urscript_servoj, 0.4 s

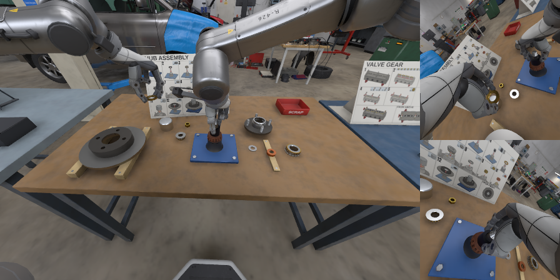R joints 123 40 -100 105 -95 75 -76, 549 0 109, 0 0 -100, 97 -26 0, 29, tips 14 25 134, 26 69 136, 7 71 135, -11 45 63. L joints 105 84 -79 125 98 -59 33, 578 214 209, 0 0 -100, -82 57 0, 29, tips 14 -25 134, 27 -71 135, 7 -70 135, -11 -47 60. Torso joints 529. Base. Camera 139 4 414, 74 2 -67, 3 -100 0
servoj([2.1480, 0.7065, -1.7370, 1.8355, -1.6496, 1.3173, -1.3182]) # right
rq_move(183) # right
set_thumb([0.014, 0.025, 0.134]) # right
set_index([0.026, 0.069, 0.136]) # right
set_middle([0.007, 0.071, 0.135]) # right
set_ring([-0.011, 0.045, 0.063]) # right
servoj([1.8325, 1.4640, -1.3818, 2.1799, 1.7139, -1.0296, 0.5793]) # left
rq_move(183) # left
set_thumb([0.014, -0.025, 0.134]) # left
set_index([0.027, -0.071, 0.135]) # left
set_middle([0.007, -0.070, 0.135]) # left
set_ring([-0.011, -0.047, 0.060]) # left
set_torso([0.529])
set_base([0.000, 0.000, 0.0000])

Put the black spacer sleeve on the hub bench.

servoj([2.2114, 0.7484, -1.7091, 1.7931, -1.5662, 1.3538, -1.4138]) # right
rq_move(220) # right
set_thumb([0.015, 0.040, 0.131]) # right
set_index([0.024, 0.061, 0.133]) # right
set_middle([0.006, 0.063, 0.132]) # right
set_ring([-0.011, 0.046, 0.060]) # right
servoj([1.8338, 1.4648, -1.3811, 2.1804, 1.7152, -1.0307, 0.5794]) # left
rq_move(219) # left
set_thumb([0.013, -0.038, 0.132]) # left
set_index([0.026, -0.064, 0.134]) # left
set_middle([0.007, -0.065, 0.134]) # left
